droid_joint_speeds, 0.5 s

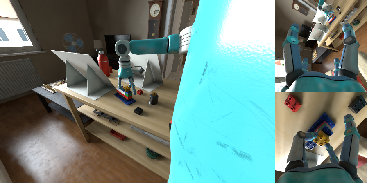R joints 25 66 -31 97 67 -87 -47, 417 -454 86, 1 -2 -100, 30 95 -1, 25, tips 0 -19 122, 75 0 122, 0 19 121, -84 0 119. L joints 26 48 17 101 -60 92 -150, 420 311 407, 13 -96 -26, -96 -7 -26, 126, tips 0 73 123, 73 0 123, 0 -73 123, -73 0 123. Torso joints 481. Base. Head -60 30. Camera 121 -78 339, 44 -75 -50, -86 -51 0

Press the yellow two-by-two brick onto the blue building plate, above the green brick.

[0.00, 0.01, 0.00, 0.01, 0.00, -0.01, 0.01, 0.69, 0.000, -0.068, 0.032, 0.011, 0.000, -0.006, 0.000, 0.085, 0.048, -0.006, 0.000, -0.004, 0.00, 0.00, 0.00, 0.00, 0.00, 0.00, 0.00, 0.00, 0.000, 0.000, 0.000, 0.000, 0.000, 0.000, 0.000, 0.000, 0.000, 0.000, 0.000, 0.000, 0.000, 0.000, 0.000, 0.000, 0.00, 0.00]
